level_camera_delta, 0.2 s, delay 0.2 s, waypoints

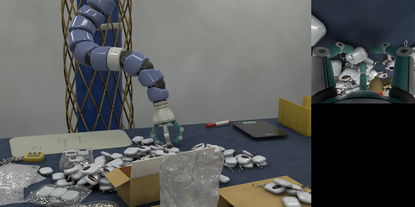R 61 550 1497, 23 95 -20, 83 -30 -48, 50, tips 0 -33 134, 28 16 135, -29 17 134. Camera 1323, 0 25 97, 100 -1 0

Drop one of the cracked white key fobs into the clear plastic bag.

R498504501500500500484t500505498i492495498m508495498
